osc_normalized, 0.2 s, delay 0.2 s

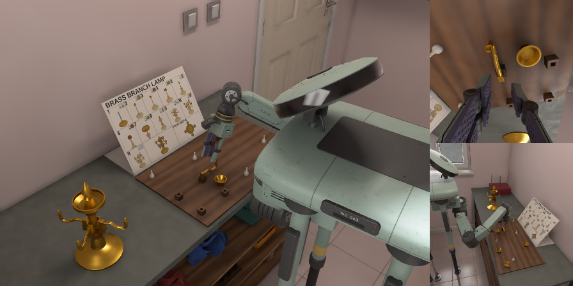R 575 -173 940, 11 32 -94, -94 33 0, 28. Base. Camera -133 840 1903, 45 -67 -59, -82 -57 2

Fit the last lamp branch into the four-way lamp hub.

[0.015, 0.000, -0.062, 0.020, -0.013, 0.086, 0.54, 0.000, 0.000, 0.000]
